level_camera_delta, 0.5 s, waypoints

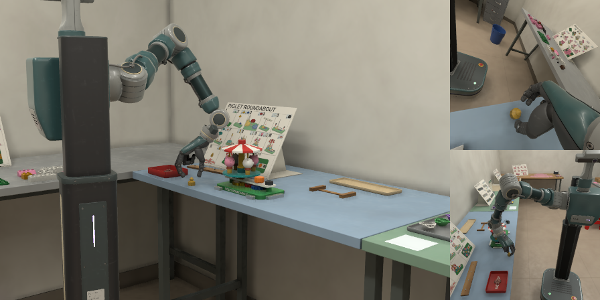R -121 381 1946, 1 100 1, -100 1 2, 41, tips 15 19 124, 24 75 125, 6 75 125, -10 40 66, -21 39 59. Base. Camera 424, 0 15 99, 100 0 0

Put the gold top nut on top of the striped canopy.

R503532498500500500494t500504499i500497500m500497500r500500500l500500501 B500500500
